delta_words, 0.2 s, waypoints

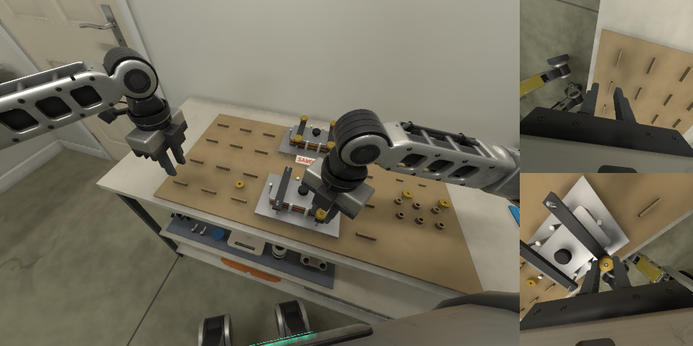R 136 383 209, 0 100 0, 71 0 -70, 23. L -198 340 311, 0 100 0, 31 0 95, 28. Base. Head -10 50. Camera 473, 0 76 64, 100 0 0

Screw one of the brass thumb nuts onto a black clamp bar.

R away 1 cw 26 close 9 L right 0 B500500500
